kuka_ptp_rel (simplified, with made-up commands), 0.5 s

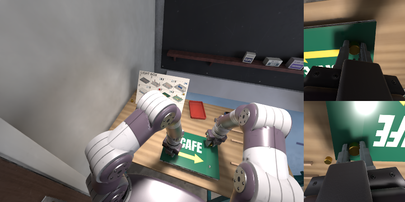R joints 3 34 24 92 0 29 164, 466 -209 78, 0 0 -100, -22 97 0, 26. L joints -32 17 39 104 0 19 -164, 334 15 78, 0 0 -100, 28 96 0, 26. Torso joints 733. Base. Camera 20 25 792, 68 23 -70, 32 -95 0

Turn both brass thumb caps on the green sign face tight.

R: PTP_REL {A1 -0.07, A2 -0.06, A3 0.41, A4 -0.25, A5 -0.22, A6 -0.16, A7 -50.48}
R: GRIP(40.7)
L: PTP_REL {A1 0.32, A2 0.40, A3 -0.12, A4 0.00, A5 0.19, A6 -0.71, A7 50.37}
L: GRIP(40.7)
